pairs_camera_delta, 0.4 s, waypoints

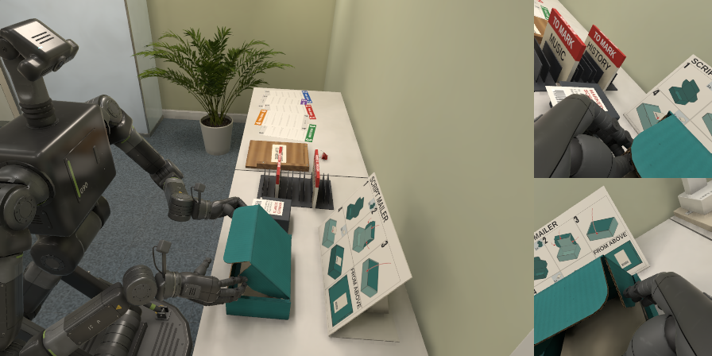R -110 247 909, 44 -10 89, 85 37 -38, 96, tips 15 -12 123, 20 103 125, 4 107 126, -12 107 121, -28 104 102. L -47 133 1080, 83 56 -9, -43 51 -75, 0, tips 16 -38 124, 22 -54 127, 4 -52 124, -12 -51 121, -27 -49 109. Base. Camera 877, 4 -82 -58

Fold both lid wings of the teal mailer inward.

R: position x=-4 y=+5 z=+2 rotation rx=-0.6 ry=-1.8 rz=+0.1 thumb thumb_x=+0 thumb_y=+1 thumb_z=+1 index index_x=+1 index_y=+6 index_z=-2 middle middle_x=+0 middle_y=+0 middle_z=-1 ring ring_x=+0 ring_y=+0 ring_z=+0 little little_x=+0 little_y=+0 little_z=+0 | L: position x=-4 y=+9 z=+3 rotation rx=+0.1 ry=+0.3 rz=+0.9 thumb thumb_x=+0 thumb_y=-14 thumb_z=-5 index index_x=-2 index_y=+13 index_z=-5 middle middle_x=+0 middle_y=+1 middle_z=-1 ring ring_x=+0 ring_y=+1 ring_z=+0 little little_x=+0 little_y=+0 little_z=+0 | base forward=+0 left=+0 turn_left=+0.0
